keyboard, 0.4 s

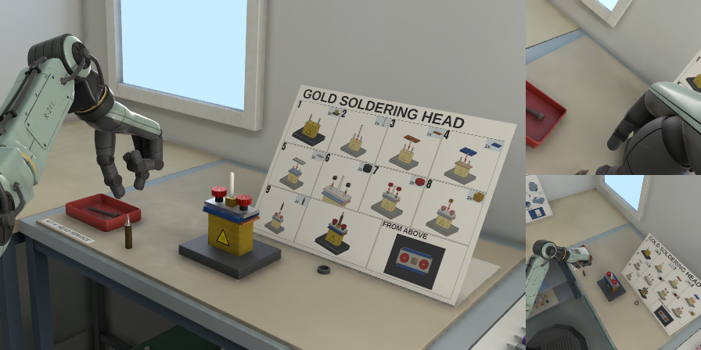R -215 382 1070, 4 100 3, 64 -5 77, 12, tips 20 35 149, 21 78 150, 8 52 89, -13 48 80. Camera 1360, 1 32 95, 100 -4 0

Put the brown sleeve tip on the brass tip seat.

> a2 f17 w1
